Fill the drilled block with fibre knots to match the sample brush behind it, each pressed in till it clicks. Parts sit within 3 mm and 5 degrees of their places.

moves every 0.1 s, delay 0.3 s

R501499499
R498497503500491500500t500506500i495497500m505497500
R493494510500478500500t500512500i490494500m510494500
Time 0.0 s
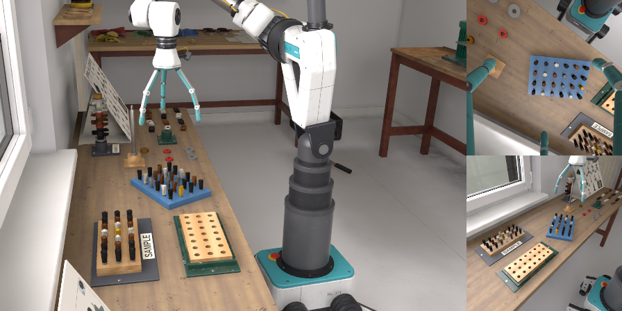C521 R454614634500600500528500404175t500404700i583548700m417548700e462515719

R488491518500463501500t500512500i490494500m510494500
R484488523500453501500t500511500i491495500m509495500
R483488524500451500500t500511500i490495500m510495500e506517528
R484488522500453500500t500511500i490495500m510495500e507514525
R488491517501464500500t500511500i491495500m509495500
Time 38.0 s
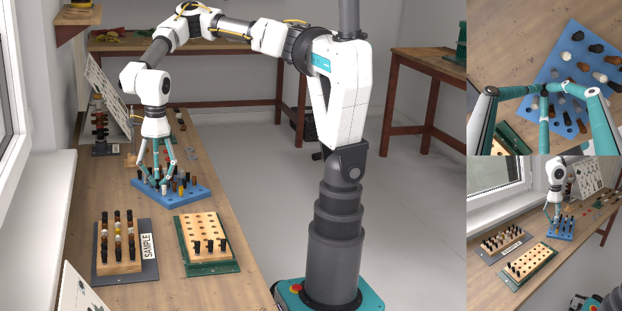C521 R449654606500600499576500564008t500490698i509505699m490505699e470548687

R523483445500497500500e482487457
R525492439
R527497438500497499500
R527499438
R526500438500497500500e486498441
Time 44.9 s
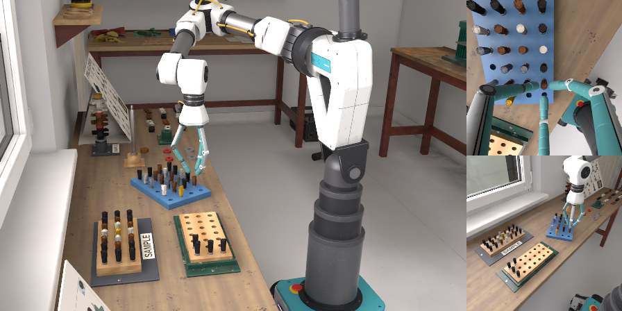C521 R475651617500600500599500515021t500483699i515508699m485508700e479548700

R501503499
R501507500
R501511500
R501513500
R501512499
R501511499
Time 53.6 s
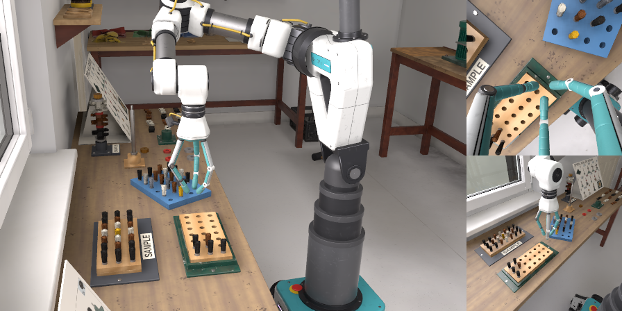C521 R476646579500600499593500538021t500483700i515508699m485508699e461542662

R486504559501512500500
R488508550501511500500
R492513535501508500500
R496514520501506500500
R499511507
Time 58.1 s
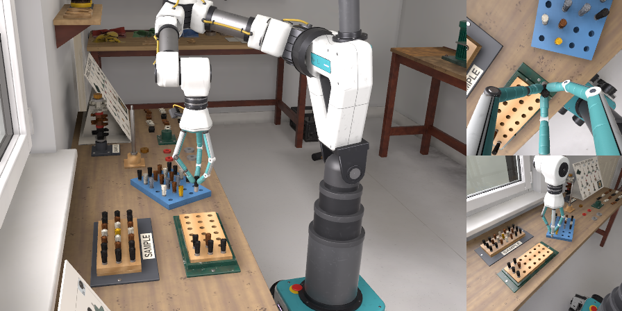C521 R481642575500600501591500542007t500491698i510505698m491506699e460539652

R523499438500488500500e503506437
R523501438499488500500
R522503440499488500500
R520511448499489500500t500510497i483493494m517490493
R516517458499490501500
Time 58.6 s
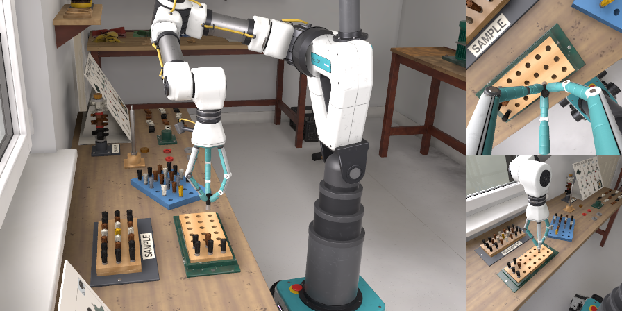C521 R490642549500600501582499558007t500491698i510505698m491506699e460540623

R510520473499493501500
R505519487
R502512496499498500500
hold
R501501500
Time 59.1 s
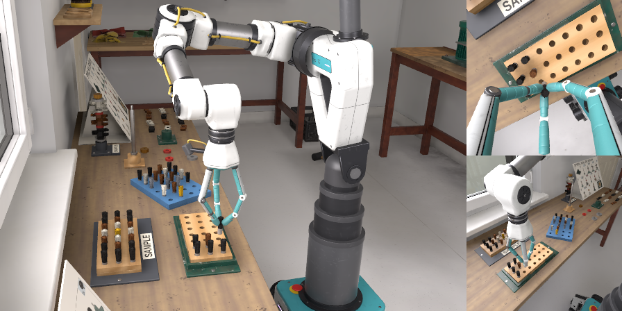C521 R497648530500600501572500569008t500491699i509506699m490505699e464547606

hold
hold
Rm518491492
hold
hold
hold
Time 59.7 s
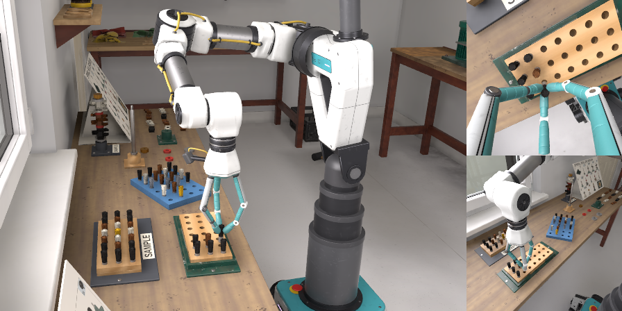C521 R497651529500600500571500570008t500491699i509506699m490505699e464548606

R501503500
R501506499
R502509499
R502510499
R502510500
R501509500
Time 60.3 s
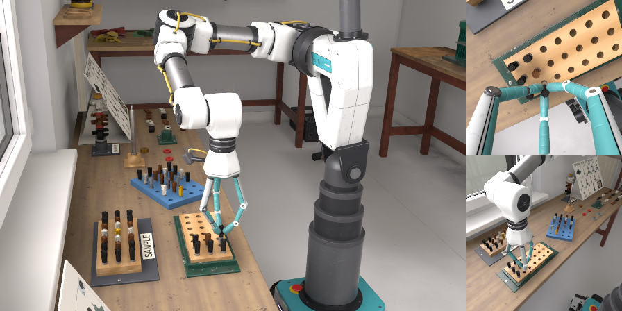C521 R497652529500600500571500570007t500491699i510506699m491506699e464549606

R501506499
hold
hold
hold
Rt500505499i491496497m509496497
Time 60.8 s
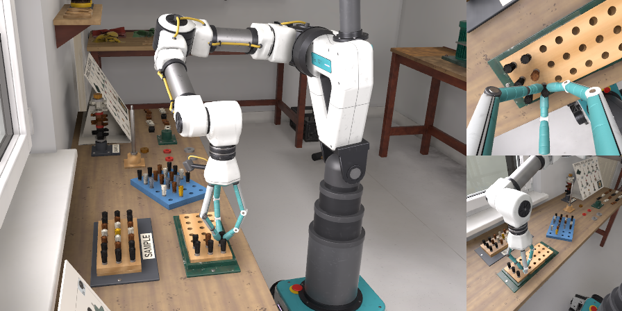C521 R497656529500600500571500570007t500491699i510506699m491506699e464551605

Rt500501500i500500501m500500501
Rt500499500i501501500m499500500
Rt500499500i501501500m499501500
Rt500498499i501501499m498501499
Rt500497500i502501500
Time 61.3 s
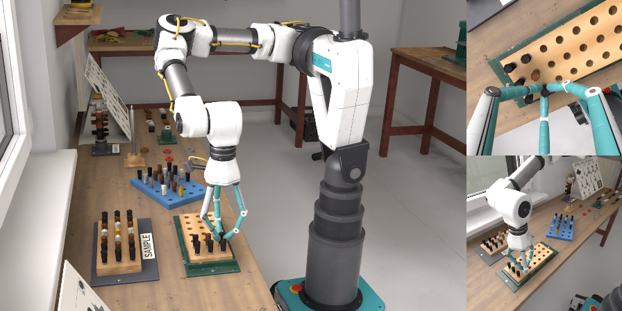C521 R497656529500600500571500570010t500490699i511506700m490506700e464551605

Rt500496500i503502500m497502500
Rt500496500m498501500
Rt500497500
Rt500498500m499500500
R501494500t500498501
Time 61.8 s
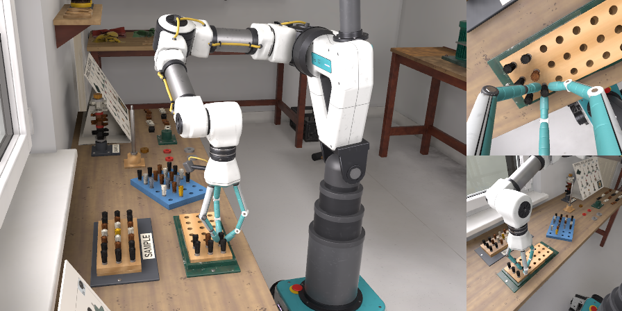C521 R497656529500600500571500570017t500486699i514508699m487508699e464551605

R501486500
R498477505500498500500
R494471513500494500500
R488474528500489500500m499501501
R480483543501484500500e489487548
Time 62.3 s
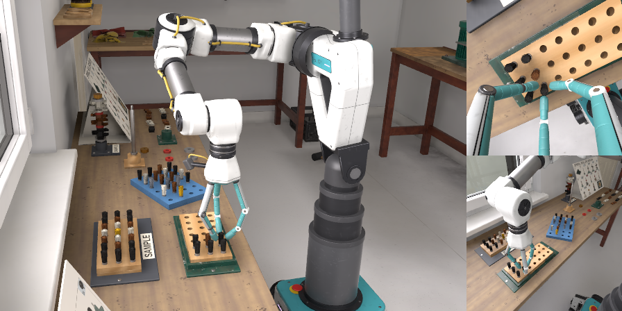C521 R497653530500600500571500570021t500482700i514509699m486508699e464549606

R476492555501480500500e488492559
R473498560501478500500e490496564
R472499561500478500500e493498569
R472500561500478500500
R472499561501479500500
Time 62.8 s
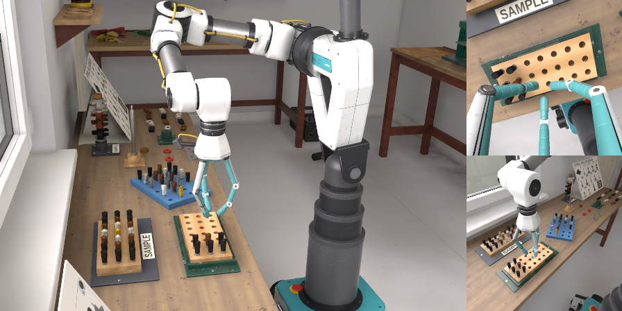C521 R489646547500600500553500585022t500482700i514509699m485509700e459544626

R473499561501479500500
R473499561501479500500
R473499560501478501500
R472499560501478501500e519502568
R473500560501478500500e522503564
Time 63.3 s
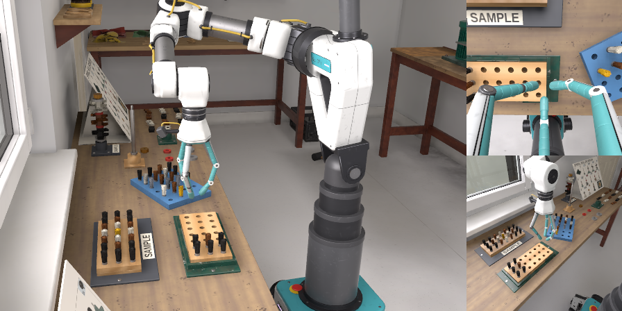C521 R476646574500600499524501597022t500482700i515509699m485509700e460544657

R474502557501479500500e524505560
R478507551501481500500e523509552
R482510538500485500500
R490514524501489500500
R495513511501493500500
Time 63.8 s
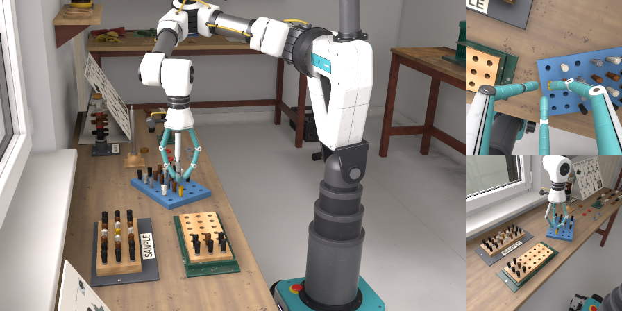C521 R464647599500600499493501600022t500482700i515509699m485509700e469546684

R499508503
R500502500500499501500
hold
R501499499
hold
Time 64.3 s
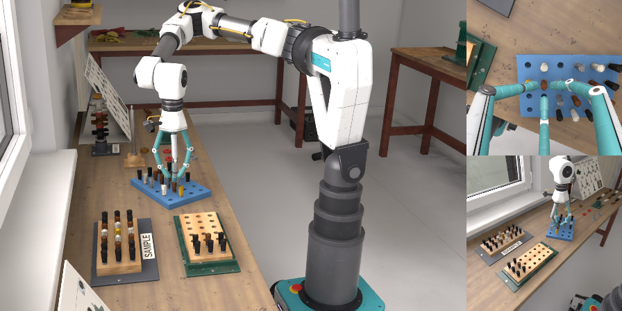C521 R461652606500600500482500598022t500482700i515509699m485509700e471549689

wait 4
R502502499
R502506499
R502511499
R501513499
R501513499
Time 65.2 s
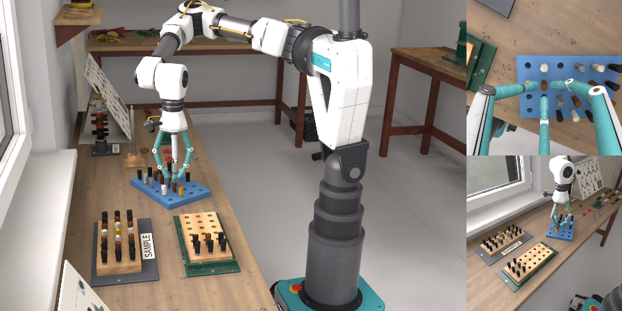C521 R461653605500600500482500598022t500482700i515509699m485509700e471549688

R501511499
hold
hold
hold
hold
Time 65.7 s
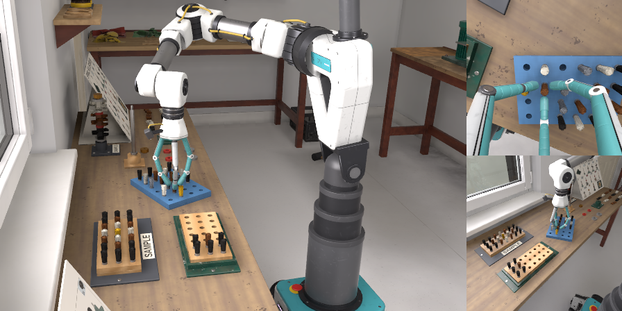C521 R461658605500600500482500598022t500482700i515509699m485509700e470552687

Rt500505500i496498500m505497500
hold
Rt500505500m505497500
Rt500505500i496498500m504497500
Rt500503499i498498499m504498498
Rt500507497i491495496m510494495
Rt500511495i485491493m516491492
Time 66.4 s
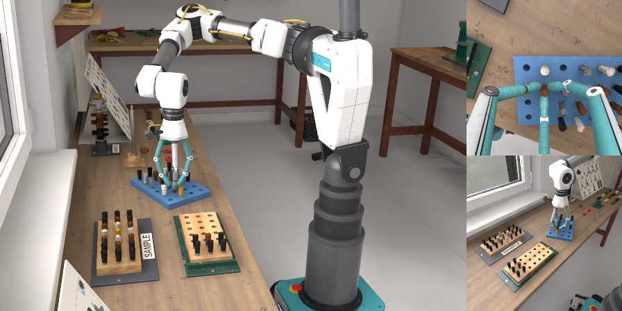C521 R461658605500600500482500598012t500488700i511507699m489506700e470552687

Rt500512495i483490493m517491493
R501495500
R501487500
R502474498500501500500
R502461494500504500500i483491493e504481502
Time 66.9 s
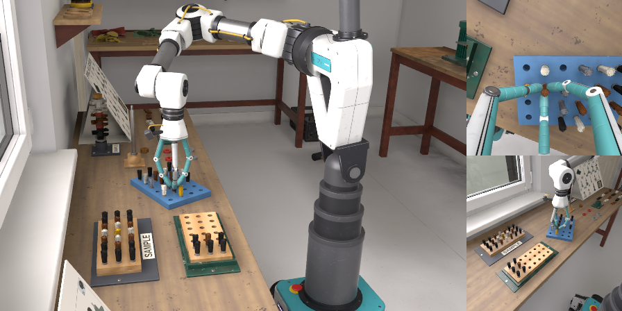C521 R461658605500600500482500598008t500491698i510506699m491505699e470552687

R505458483500507500500e499479493
R510464466500511500500
R515477450501513500500
R517488440501514500500
R518496436500514500500e477494438
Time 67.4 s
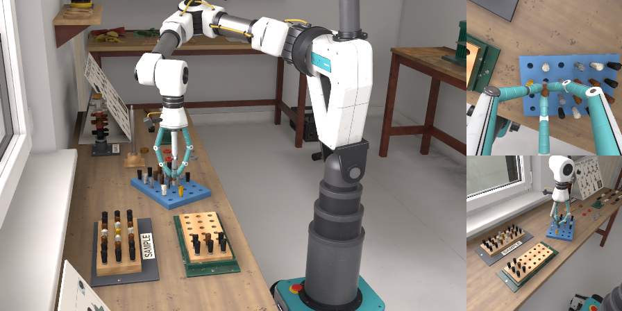C521 R462646602500600499487501599008t500491698i510506699m491505699e470545685

R518498436500514500500e481495436
R518499436499514500500e485497437
R518499436499514500500e489499437
R518499436499514500500
R518499436500515500500
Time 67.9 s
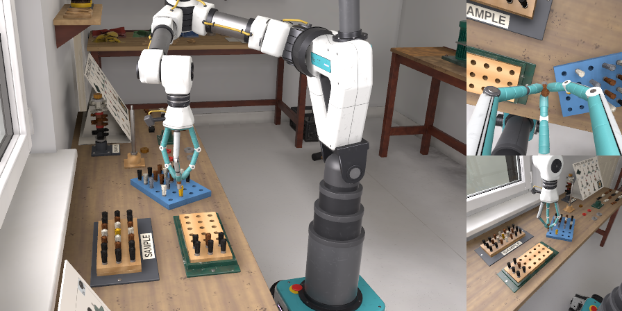C521 R469642577500600501508499600008t500491698i510506699m491505699e461541658

R518500437500514500500m517493494
R518503437499514500500
R516508442499513500500
R514516452499512501500
R510521466499510501500
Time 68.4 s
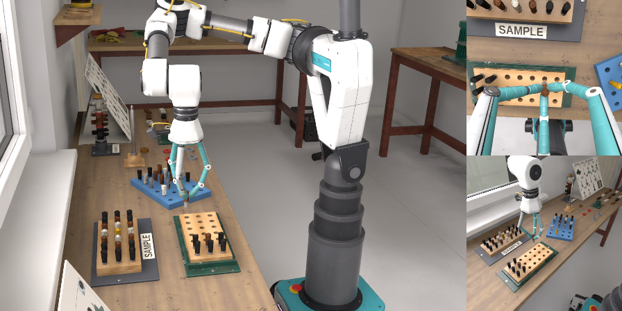C521 R476642550500600501529499596008t500491698i510506699m491505699e459543630

R506521481499507501500e502513480
R503517493e501508490
hold
R501502500500500500500
R501499500
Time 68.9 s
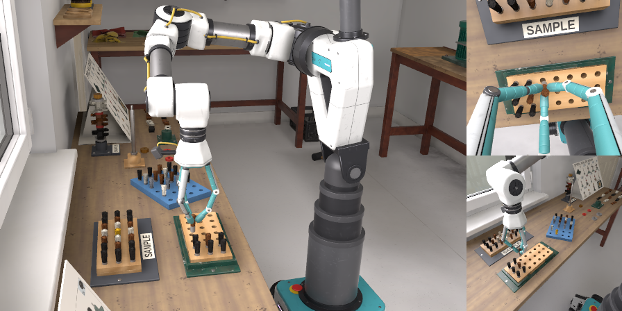C521 R481649534500600500543500590008t500491698i510506699m491505699e461548615

hold
Rt500509497i482491492m517492493
hold
R501500499
R501502499
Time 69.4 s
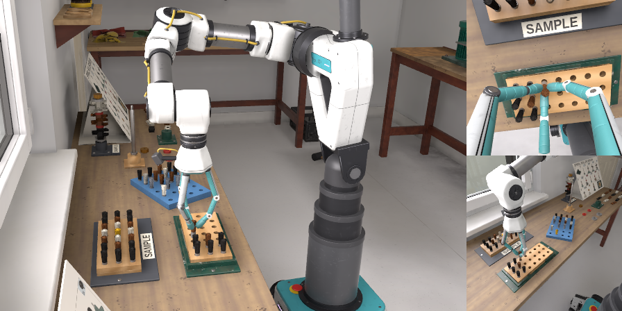C521 R480651534500600500544500590008t500491698i510506699m491505699e461548615

R502506499
R502509499
R502511499
R502510499
R502509500
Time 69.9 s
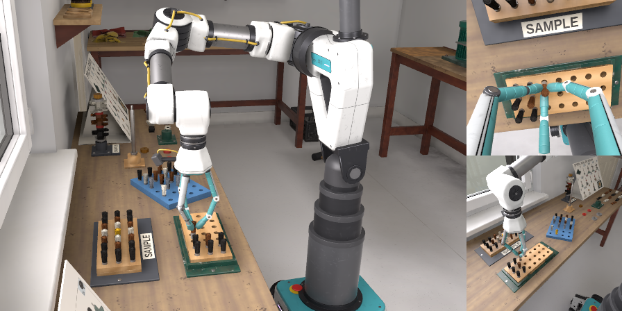C521 R481652533500600500544500590008t500491698i510506699m491505699e461549614

R501505500
hold
hold
hold
Rt500507498i487493495m513495495
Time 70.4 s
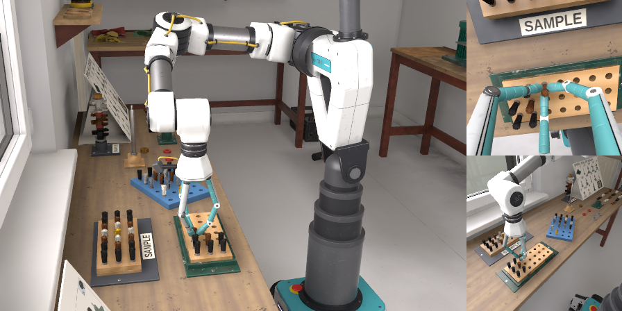C521 R481656533500600500544500590008t500491698i510506698m491505699e461551614

Rt500502499i495498498m505498498
Rt500499500i501500500m499500500
Rt500499500i501501500m499501500
Rt500498500i501501500m498501500
Rt500498500i502501500m498501500
Rt500497500i503501500m498502500
Rt500497500i502501500m497502500
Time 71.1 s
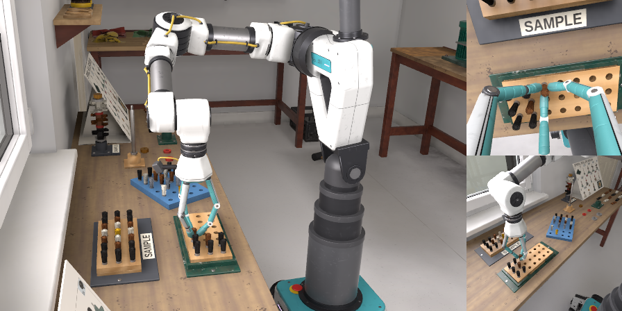C521 R481656533500600500544500590012t500489698i511507699m489506699e461551614

Rt500497500
Rt500498501i501500501m498501500
R501498499t500498501
R501491499
R501481500
R499468505500501500500
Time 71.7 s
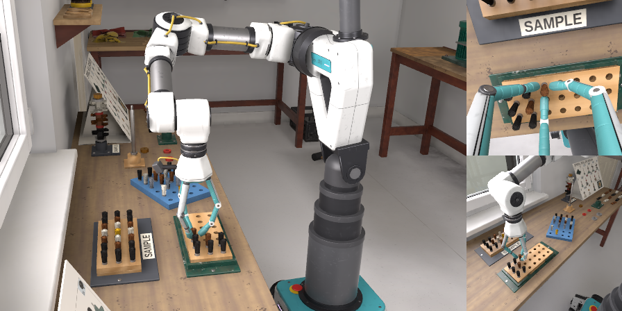C521 R481656533500600500544500590020t500484699i514508699m486509699e461551614

R496463514500503500500
R489470531500505500500
R482484548500507500500
R477495560500508500500
R476499564500509500500e497495566
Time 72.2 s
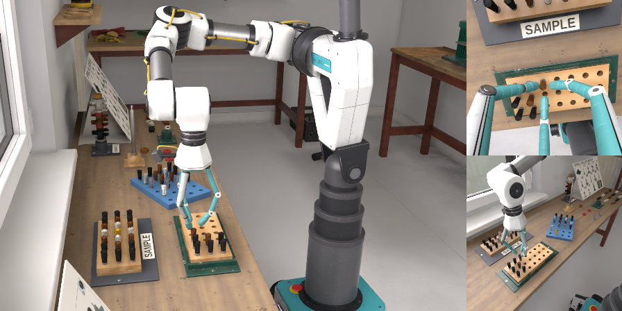C521 R480646536500600500545500589021t500483699i515508700m485509699e460544620

R476499564501509500500e501495565
R476498564501509500500e505496564
R476499564501508500500
R476500564501508500500
R476500564501509500500
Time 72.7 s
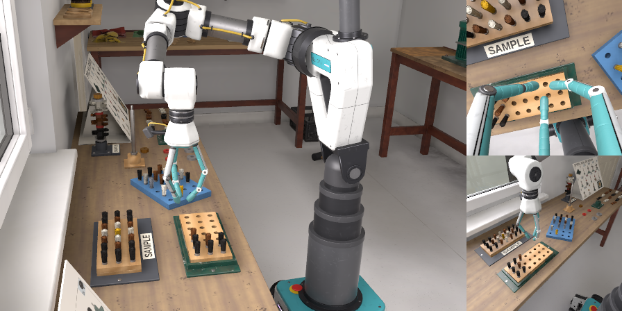C521 R469644561500600499556501583021t500483699i515508700m485509699e459541648

R477502562501509500500
R479508556500508500500e518509552
R482515546500507500500e516509542
R488519530501505500500
R495518516501503500500
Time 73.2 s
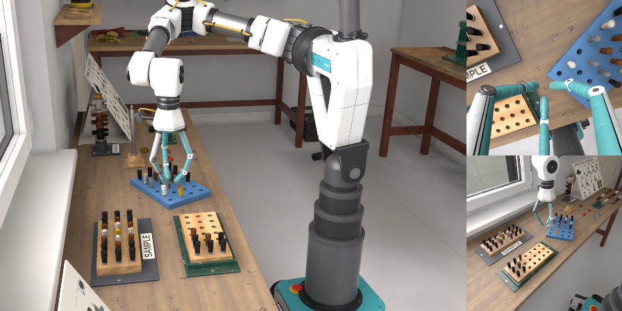C521 R459644589500600500566500575021t500483699i515508700m485509699e466543675

R499513505501502500500
hold
hold
hold
R501502499
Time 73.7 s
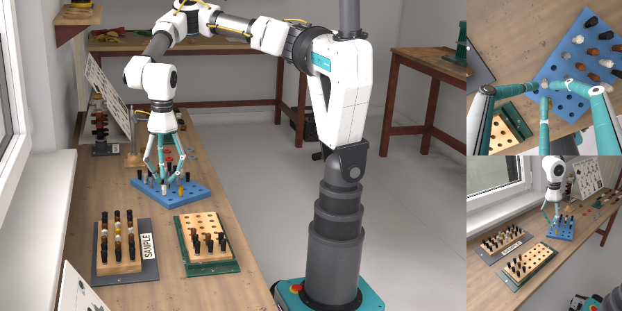C521 R454651600500600500570500571021t500483699i515508700m485509699e468546681

R501506499
R501511500
R501513500
R501513500
R500510499
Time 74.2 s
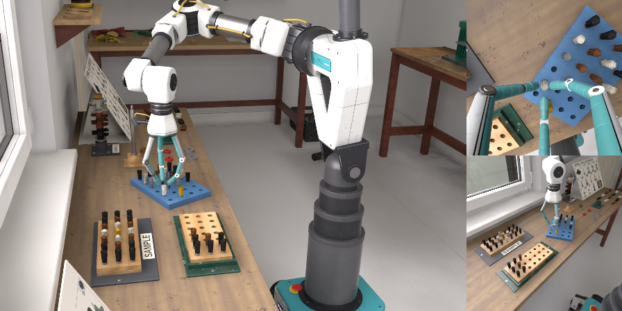C521 R454654599500600500571500571021t500483699i515508700m485509699e467547681

R501506499
hold
hold
hold
Rt500503500i497498500m502499500
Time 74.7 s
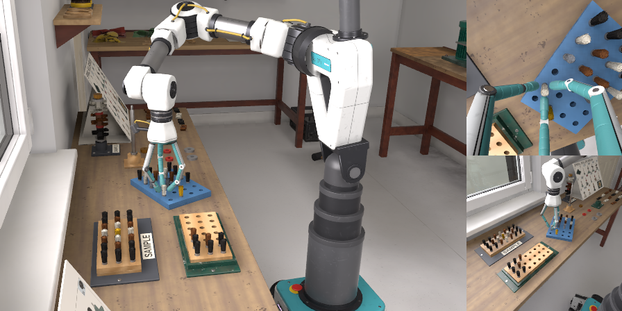C521 R454658600500600500571500571021t500483699i515508700m485509699e467550680

Rt500505500i495497500m504497500
Rt500505500i495497500
Rt500505500i495498500m504497500
Rt500501499i498499499m501499499
Rt500505498i492495497m508496497
Rt500510496i486491493m514492494
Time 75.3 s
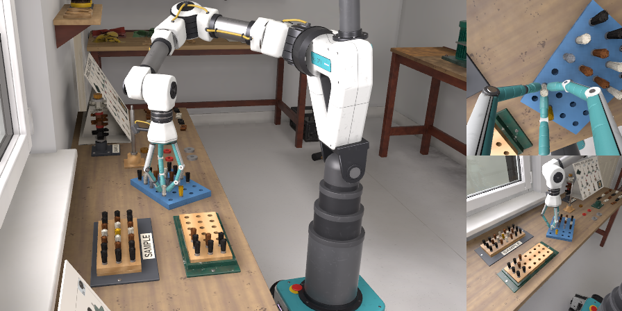C521 R454658600500600500571500571011t500488700i510506700m489506700e467550680

Rt500513495i483490492m517491493
R501497499
R501490499
R501479498t500511496
R504465493
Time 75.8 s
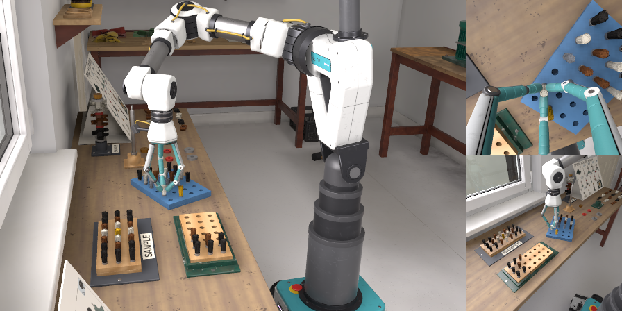C521 R454658600500600500571500571007t500490698i508505699m490505699e467550680

R509456485e502479497
R518462468e494480479
R526475452e486485460
R532489440e482490447
R533495437
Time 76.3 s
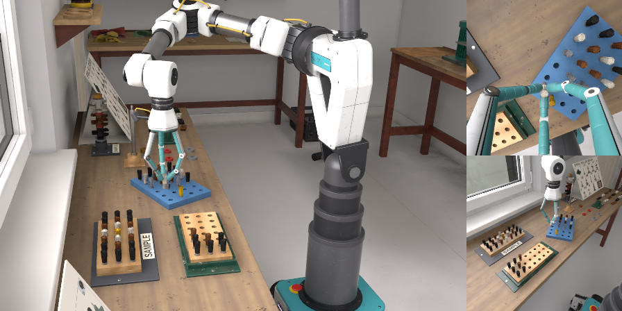C521 R456645595500600500571500571007t500490698i508505699m490505699e467543678

R534497436
R534499436
R534500436
R534500437e496500436
R535500437
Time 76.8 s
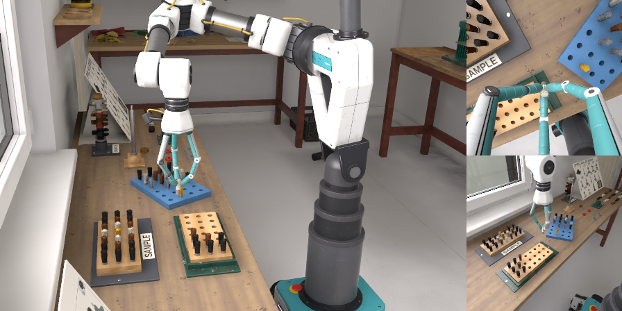C521 R470642569500600501571499571007t500490698i508505699m490505699e460540652

R533502438
R529509444
R525516454
R517521470
R509520484
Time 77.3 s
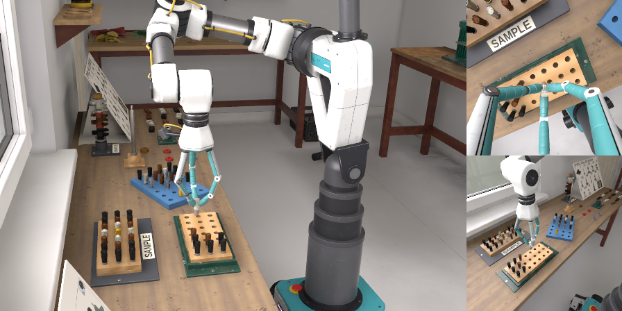C521 R484643543500600501571499571007t500490698i508505699m490505699e460541623

R504514495i485490493m517491493
hold
R501501500
hold
hold
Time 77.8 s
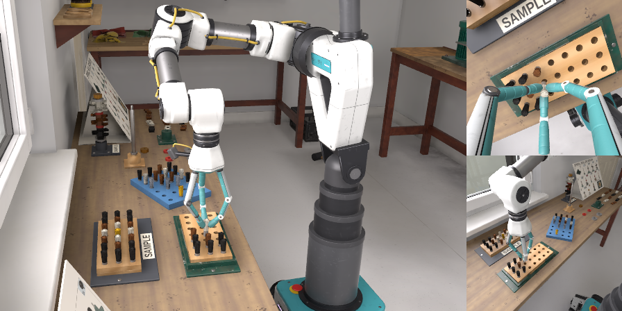C521 R488651535500600500571500571007t500490698i508505699m490505699e461546614

hold
R502500500
R502501501
R502504501
R501507500
R501509500
R501509499
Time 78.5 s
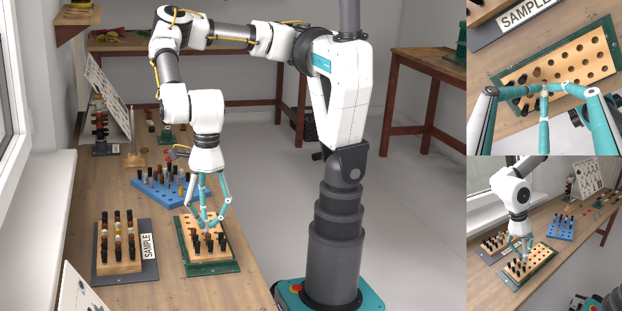C521 R488651535500600500571500571007t500490698i508505699m490505699e461546614

R501508499
R501507499
hold
hold
hold
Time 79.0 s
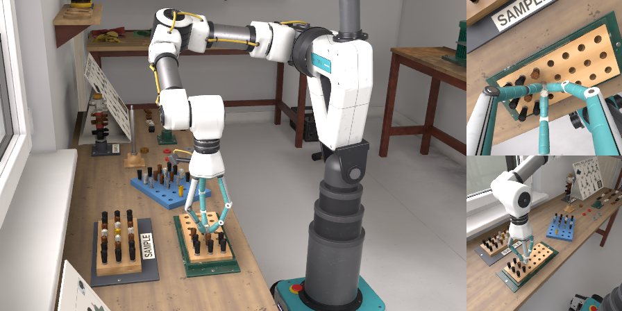C521 R488655535500600500571500571007t500490698i508505699m490505699e461549613

hold
Rt500505499i492495497m508495497
Rt500501500i500500501m500500501
Rt500499500i501500500m499501500
Rt500499500i501501500m499501500
Rt500498499i502501499m499501499
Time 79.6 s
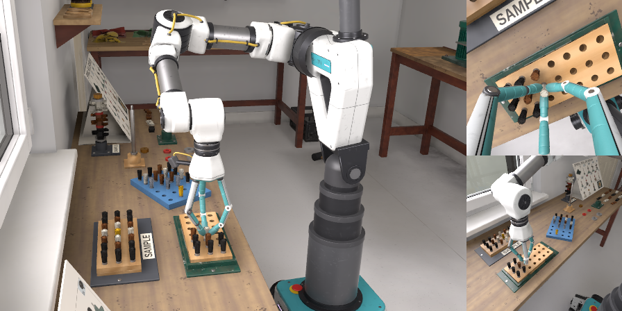C521 R488656535500600500571500571008t500489699i509505699m490505699e461549613

Rt500497499m498501499
Rt500497500i502501500m498501500
Ri503502500m498501500
R501495500t500498501i503502500m498501501
R501486500
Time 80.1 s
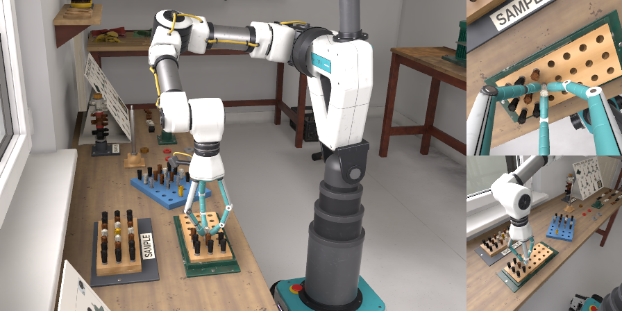C521 R488656535500600500571500571014t500486698i511507699m488507699e461549613

R498478506500499500500t500498501
R494473517500497500500e498481522
R487477533500495500500e495482538
R481485547500494500500
R478494557500493500500
